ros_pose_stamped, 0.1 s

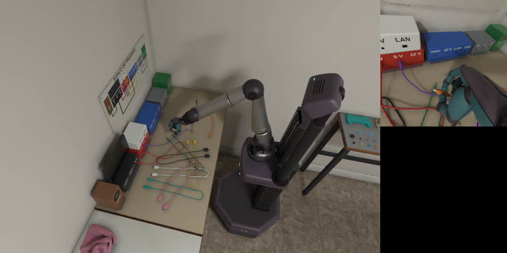R 587 -12 87, 18 35 -92, 75 -65 -10, 1, tips 18 34 106, 20 55 108, 7 45 63, -10 43 57, -22 42 51. Base. Camera 287 805 1220, 14 -61 -78, -97 -23 0
pose: {position: {x: 0.5870, y: -0.0120, z: 0.0873}, orientation: {x: -0.896, y: -0.397, z: -0.156, w: 0.124}}
gripper: {position: 0.0005}
thumb: {thumb_x: 0.0180, thumb_y: 0.0344, thumb_z: 0.1064}
index: {index_x: 0.0203, index_y: 0.0546, index_z: 0.1083}
middle: {middle_x: 0.0065, middle_y: 0.0453, middle_z: 0.0628}
ring: {ring_x: -0.0098, ring_y: 0.0425, ring_z: 0.0566}
little: {little_x: -0.0219, little_y: 0.0419, little_z: 0.0513}
base: {forward: 0.0000, left: 0.0000, turn_left: 0.000}

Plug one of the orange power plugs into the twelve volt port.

pose: {position: {x: 0.6140, y: -0.0002, z: 0.0795}, orientation: {x: -0.934, y: -0.296, z: -0.165, w: 0.111}}
thumb: {thumb_x: 0.0187, thumb_y: 0.0416, thumb_z: 0.1031}
index: {index_x: 0.0207, index_y: 0.0470, index_z: 0.1039}
middle: {middle_x: 0.0065, middle_y: 0.0455, middle_z: 0.0626}
ring: {ring_x: -0.0098, ring_y: 0.0435, ring_z: 0.0556}
little: {little_x: -0.0219, little_y: 0.0419, little_z: 0.0505}
